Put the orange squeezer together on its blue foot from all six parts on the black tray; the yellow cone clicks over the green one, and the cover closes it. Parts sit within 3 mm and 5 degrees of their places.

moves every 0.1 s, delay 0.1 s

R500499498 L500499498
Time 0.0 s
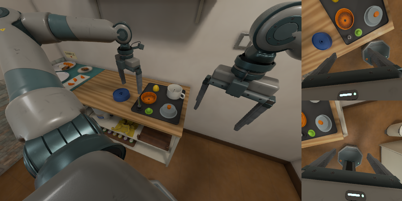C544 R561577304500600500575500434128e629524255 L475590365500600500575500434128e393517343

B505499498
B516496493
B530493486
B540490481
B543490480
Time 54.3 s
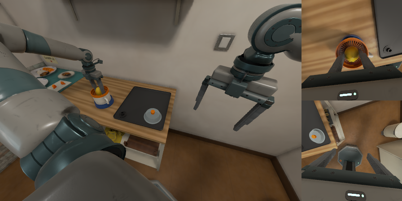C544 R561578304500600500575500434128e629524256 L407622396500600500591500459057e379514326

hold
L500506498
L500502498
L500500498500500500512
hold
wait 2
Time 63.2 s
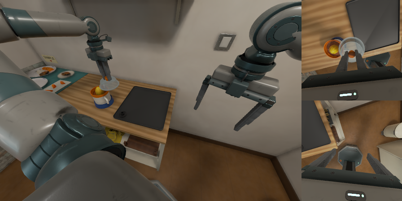C544 R561577304500600500575500434128e630524255 L435587384501600499591498459026e377512321

L434512524
L443529520
L456541515
L474544508
L487536503
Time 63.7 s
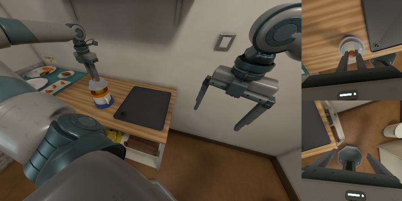C544 R561578304500600500575500434128e630524255 L410596394502600500591498458026e373516317

L496521500
hold
hold
L499499499
L499499499
hold
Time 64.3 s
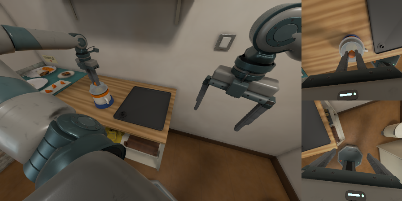C544 R561578304500600500575500434128e630524255 L408604395501600500591500458026e373518318

L500501499
L500504499
L500508499
L500509499
L500507499
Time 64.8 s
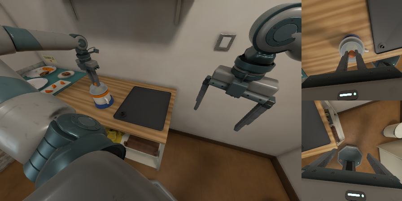C544 R561578304500600500575500434128e630524255 L408605395500600500591500459026e373519319

hold
L500501498
hold
hold
L500499499
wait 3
L500499498500500500520
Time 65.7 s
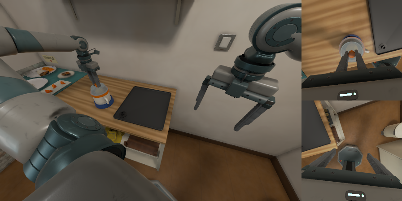C544 R561578304500600500575500434128e630524256 L408607395500600500591500459026e373520319

hold
hold
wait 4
L500497499
L500486498
L501473497
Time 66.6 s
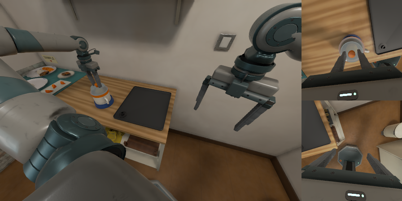C544 R561578304500600500575500434128e630524255 L408607395500600500591500459046e373519319

L503458493
L506449486
L511453473
L516464462
L517478459
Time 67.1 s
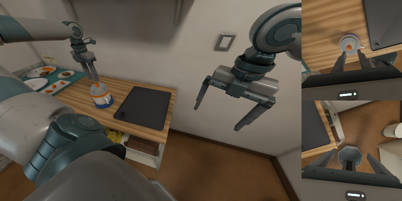C544 R561578304500600500575500434128e630524255 L410590390500600500591500459046e373514314

L515488464
L509495476
L505498487
hold
hold
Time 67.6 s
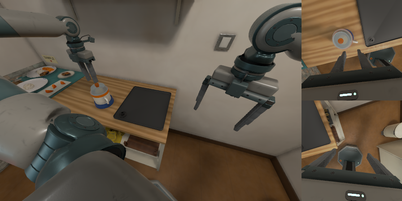C544 R561578304500600500575500434128e630524256 L414586379500600501591500459046e371509306

hold
hold
hold
hold
hold
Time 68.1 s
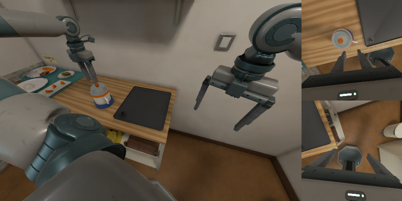C544 R561578304500600500575500434128e630524256 L414586379500600500591500459046e371509305

hold
hold
hold
hold
hold
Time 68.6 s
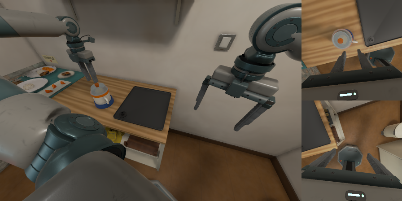C544 R561578304500600500575500434128e630524256 L414586379500600500591500459046e371509305

done
